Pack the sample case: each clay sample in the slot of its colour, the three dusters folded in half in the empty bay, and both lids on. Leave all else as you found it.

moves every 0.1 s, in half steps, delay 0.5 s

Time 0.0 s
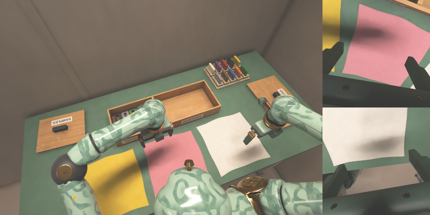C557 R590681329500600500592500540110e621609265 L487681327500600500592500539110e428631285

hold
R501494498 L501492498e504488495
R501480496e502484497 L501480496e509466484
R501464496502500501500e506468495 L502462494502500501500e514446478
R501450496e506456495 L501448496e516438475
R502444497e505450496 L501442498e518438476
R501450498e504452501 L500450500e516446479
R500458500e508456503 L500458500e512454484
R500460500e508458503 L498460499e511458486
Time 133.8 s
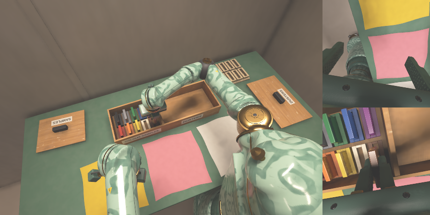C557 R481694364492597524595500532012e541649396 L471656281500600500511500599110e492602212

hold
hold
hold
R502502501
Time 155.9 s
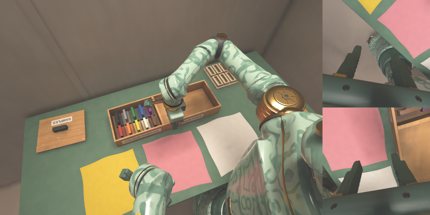C557 R503667340500600500470500595053e549618396 L490659269500600500569500573052e492597197

R518530466500466500500 L528538483500526500500
R515530466499468502500 L526538482500526500500e498540486
R516528465499468502500 L526536482500526500500e500542487
R516528465500466500500 L526536482500526500500
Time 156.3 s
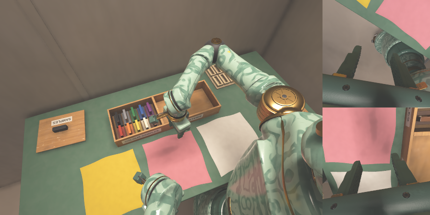C557 R507673332500600500448500585053e545622394 L495667265500600500581500558052e491603194

R518528466500466500500 L526538482500526500500
R518530466500466500500 L526538482500526500500
R516528465500466500500 L526538482500526500500
R515528466500468500500 L526538482498526499500
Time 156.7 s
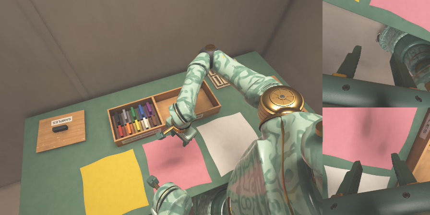C557 R510680325500600500429500570053e541627391 L500675262500600500591500541052e490611191

R515528466500468500500 L526538482498526499500
R518530466500466500500 L526536485500524500500
R517526468500468500500 L524534485500522500500
R514524471500472500500 L522530484500522500500
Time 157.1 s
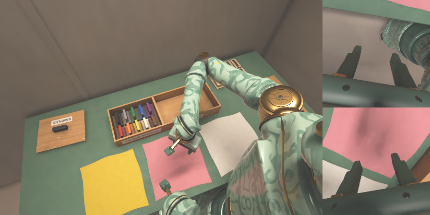C557 R514686318500600500413500550053e537633387 L505683258500600500597500523052e491618188

R510520477500478500500 L517524488500518500500
R509514482500482500500 L514520491500514500500
R507510488499488502500e500520490 L510514493500510500500
R506508492498492499500 L508508496500506500500
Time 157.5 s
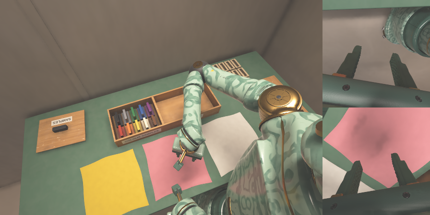C557 R517693311500600500404500527053e533639382 L511691255500600500600500505052e492626186

L504504498
R501500498
hold
hold
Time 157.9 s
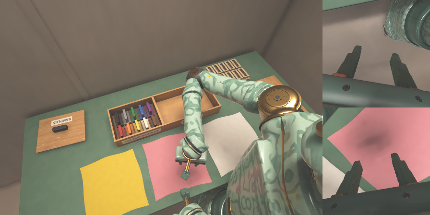C557 R519696306500600500401500512053e530644378 L514697252500600500600500492052e493631184

hold
B500500496
B500499488
B500499479
B500499470
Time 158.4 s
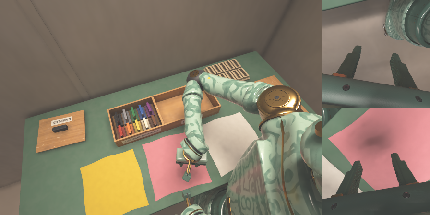C557 R520697305501600500400501509053e530646377 L515698252500600500600500491052e493632184

B500499461
B500498452
B500498445
B500497438
B500497432
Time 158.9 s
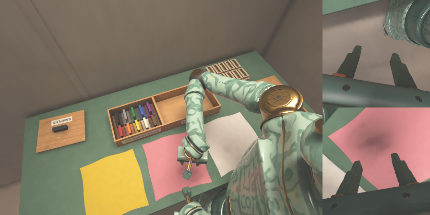C557 R521697308501600500401501513053e534646379 L514698254500600500599500487052e491632187

B500497427
B500497423
B500497420
B500497417
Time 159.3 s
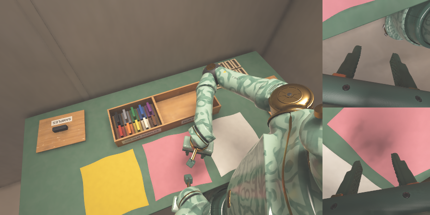C557 R528697317501600499403501526053e551646386 L514698265500600500597500474052e482632202

R500498500502500501500 B500497416
B500497416
B500497417
R501500498 B500497418
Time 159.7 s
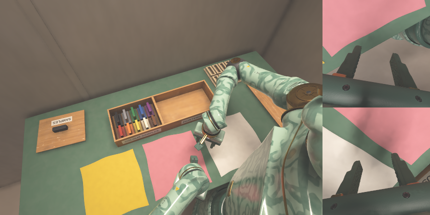C557 R541697330501600499411501546053e578646392 L517698282500600499589500454052e472632227

B500497421
B500497425
B500497430
B500498436
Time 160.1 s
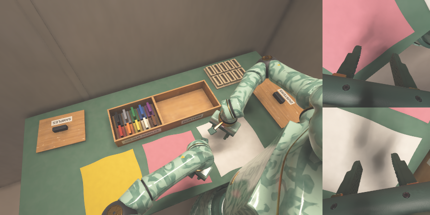C557 R559697341500600500425500566053e610646392 L524698300500600499575500434052e467632258

B500498443
B500498450
B500498457
B500499465
